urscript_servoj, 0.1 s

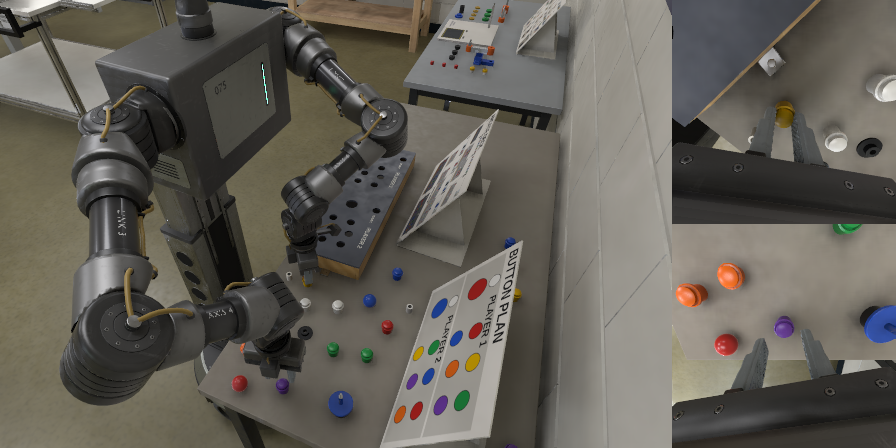R joints 85 50 -122 120 -60 -20 50, 378 -335 73, 0 0 -100, 96 28 0, 40. L joints 76 -18 -120 101 -68 -18 -111, 288 -58 39, 1 1 -100, 64 -77 0, 21. Torso joints 880. Base. Camera 664 -634 907, -32 63 -70, 90 44 -1
servoj([1.4795, 0.8699, -2.1258, 2.1023, -1.0453, -0.3545, 0.8730]) # right
rq_move(162) # right
servoj([1.3255, -0.3117, -2.0881, 1.7591, -1.1855, -0.3122, -1.9414]) # left
rq_move(207) # left
set_torso([0.880])
set_base([0.000, 0.000, 0.0000])

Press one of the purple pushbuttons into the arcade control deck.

servoj([1.4652, 0.8660, -2.1271, 2.0911, -1.0346, -0.3625, 0.8642]) # right
servoj([1.3332, -0.3098, -2.0773, 1.7724, -1.1959, -0.3086, -1.9095]) # left
rq_move(255) # left
